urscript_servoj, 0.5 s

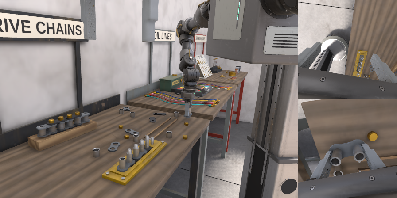R joints 36 84 -118 130 -11 -45 -52, 106 -438 53, 0 0 -100, 46 89 0, 65. L joints 140 44 -136 109 -71 30 -164, 480 379 449, 0 0 -100, 77 -64 0, 110. Torso joints 932. Base. Camera 470 760 440, -11 -96 -25, -99 11 3
servoj([0.6256, 1.4576, -2.0621, 2.2619, -0.1916, -0.7768, -0.9065]) # right
rq_move(105) # right
servoj([2.4391, 0.7594, -2.3799, 1.8974, -1.2474, 0.5189, -2.8690]) # left
rq_move(0) # left
set_torso([0.932])
set_base([0.000, 0.000, 0.0000])

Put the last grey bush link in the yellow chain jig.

servoj([0.9596, 1.0923, -2.0293, 2.3800, -0.9372, -0.8844, -0.0096]) # right
rq_move(128) # right
servoj([2.4396, 0.7625, -2.3811, 1.8989, -1.2471, 0.5173, -2.8704]) # left
set_base([0.000, 0.000, 0.0002])
